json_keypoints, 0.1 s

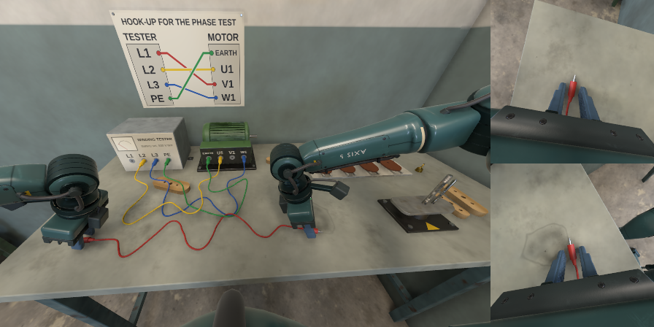R 350 -188 17, -12 -40 -91, -96 29 0, 26. L 361 368 18, 0 42 -91, 100 -1 0, 25. Base. Head -4 35. Camera 117 -6 392, 81 -6 -58, -7 -100 0
{"right": {"points": [364.9, -139.9, 126.0, 372.5, -194.7, 17.1, 328.5, -181.3, 17.0]}, "left": {"points": [360.4, 317.0, 126.5, 383.4, 367.8, 17.8, 337.9, 368.1, 17.9]}, "base": [0.0, 0.0, 0.000], "head": [-0.069, 0.619]}

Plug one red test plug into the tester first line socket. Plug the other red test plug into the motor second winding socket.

{"right": {"points": [364.7, -139.9, 125.3, 372.5, -194.6, 16.3, 328.4, -181.2, 16.1]}, "left": {"points": [361.1, 317.2, 124.5, 384.1, 367.9, 15.7, 338.6, 368.1, 15.7]}}
